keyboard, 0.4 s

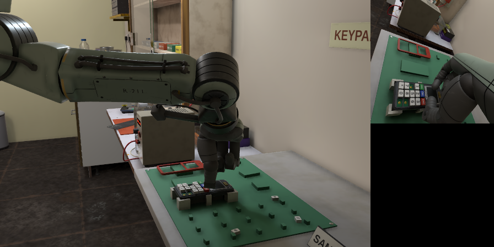R 55 306 675, 0 100 2, 22 -2 97, 7, tips 22 37 128, 24 75 130, 7 52 89, -13 49 79. Base. Camera 342, 0 26 97, 100 1 0

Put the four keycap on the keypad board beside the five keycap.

> d33 r1 s4 e16
